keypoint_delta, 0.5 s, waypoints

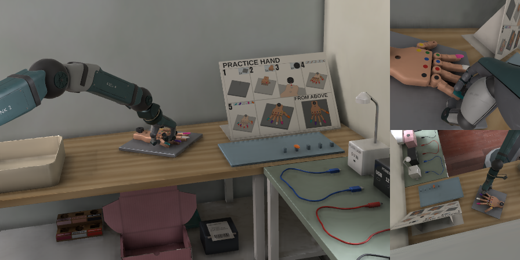R -148 565 1521, -18 96 21, 81 3 59, 8, tips 18 30 106, 18 63 107, 6 43 74. Base. Camera 591, -2 32 95, 100 6 0

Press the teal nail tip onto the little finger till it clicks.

R500497499497500497504500503t500499501i499501502m500500500 B500500500
